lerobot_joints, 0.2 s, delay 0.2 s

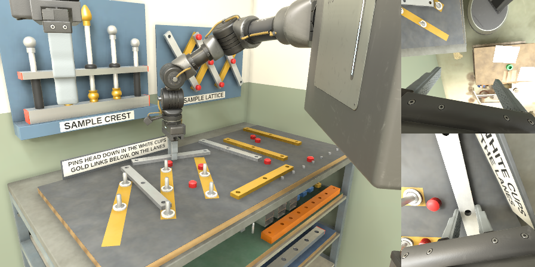R joints 87 56 -123 77 -54 6 -97, 499 -530 34, 0 1 -100, 51 -86 0, 30. L joints 139 9 -130 107 -47 38 -142, 483 108 377, 0 0 -100, -54 84 0, 110. Torso joints 873. Camera 265 456 433, 13 -95 -30, -99 -14 1
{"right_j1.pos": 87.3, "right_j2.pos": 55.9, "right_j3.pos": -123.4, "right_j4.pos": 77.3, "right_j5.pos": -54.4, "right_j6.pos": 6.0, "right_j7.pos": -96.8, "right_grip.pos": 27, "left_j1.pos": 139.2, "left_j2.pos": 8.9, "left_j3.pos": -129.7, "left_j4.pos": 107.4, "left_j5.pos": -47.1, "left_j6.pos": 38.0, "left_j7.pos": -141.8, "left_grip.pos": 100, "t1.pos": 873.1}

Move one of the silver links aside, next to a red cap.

{"right_j1.pos": 87.3, "right_j2.pos": 55.9, "right_j3.pos": -123.4, "right_j4.pos": 77.2, "right_j5.pos": -54.4, "right_j6.pos": 6.1, "right_j7.pos": -96.9, "right_grip.pos": 41, "left_j1.pos": 139.2, "left_j2.pos": 8.9, "left_j3.pos": -129.7, "left_j4.pos": 107.4, "left_j5.pos": -47.1, "left_j6.pos": 38.0, "left_j7.pos": -141.7, "left_grip.pos": 100, "t1.pos": 873.1}
